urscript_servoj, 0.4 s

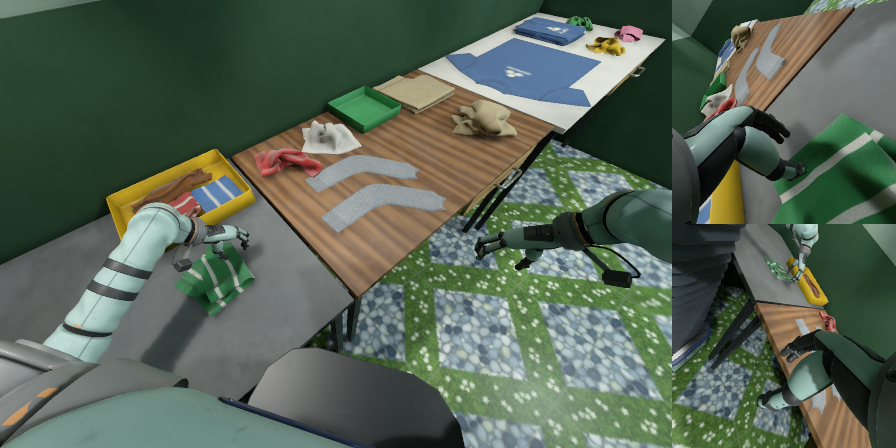R joints 49 76 -52 109 125 -64 -33, 426 -240 922, 0 -1 -100, 15 99 -1, 61, tips 13 3 105, 18 77 106, 4 77 105. L joints -7 41 12 115 87 -89 -4, 358 370 825, -5 3 -100, -80 59 6, 40, tips 13 -13 105, 18 -66 105, 3 -66 105. Torso joints 266. Base. Head 14 49. Camera 119 19 1383, 56 16 -81, 25 -97 -3
servoj([0.8476, 1.3338, -0.9064, 1.8973, 2.1864, -1.1173, -0.5736]) # right
rq_move(62) # right
set_thumb([0.013, 0.003, 0.105]) # right
set_index([0.018, 0.077, 0.106]) # right
set_middle([0.004, 0.077, 0.105]) # right
servoj([-0.1163, 0.7207, 0.2012, 2.0068, 1.5195, -1.5495, -0.0681]) # left
rq_move(128) # left
set_thumb([0.013, -0.013, 0.105]) # left
set_index([0.018, -0.066, 0.105]) # left
set_middle([0.003, -0.066, 0.105]) # left
set_torso([0.266])
set_base([0.000, 0.000, 0.0000])
set_head([0.2497, 0.8484])

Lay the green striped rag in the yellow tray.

rq_move(61) # right
set_index([0.018, 0.076, 0.106]) # right
servoj([-0.0264, 0.8010, 0.2330, 1.9912, 1.6301, -1.6027, 0.0052]) # left
set_base([0.000, 0.000, -0.0002])
set_head([0.2478, 0.8480])
